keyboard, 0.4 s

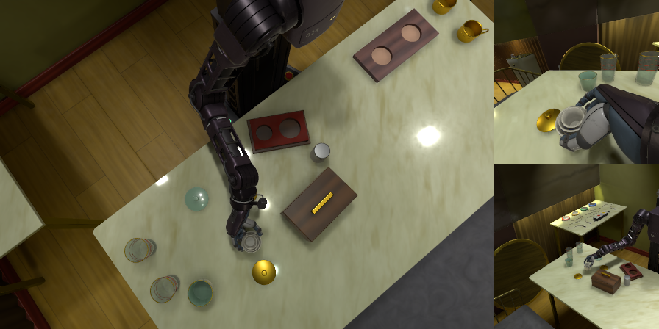R -3 960 -40, 49 66 -56, -77 3 -63, 36, tips 12 6 104, 13 73 105, 5 38 53, -8 35 47, -18 34 43. Base. Camera 1043, -1 98 19, 100 1 0

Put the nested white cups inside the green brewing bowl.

> a31 r15 s31 e11 x15
